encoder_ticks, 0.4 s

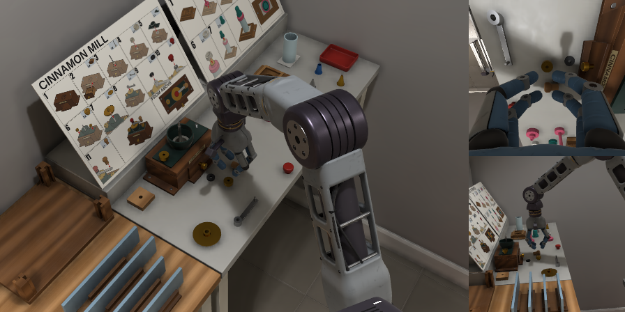R joints 28 24 102 -3 53 -26, 780 -267 69, 0 -5 -100, 100 0 0, 20, tips 18 -21 145, 18 16 144, -18 16 143, -18 -16 144. Torso joints 314. Camera 252 534 1194, 36 -55 -75, -83 -55 1
2370,2317,3210,2010,2653,1751,20,18,-21,145,18,16,144,-18,16,143,-18,-16,144,314

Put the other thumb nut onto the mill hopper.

2371,2321,3211,2008,2647,1753,35,18,-26,146,18,26,146,-18,26,147,-18,-25,147,314
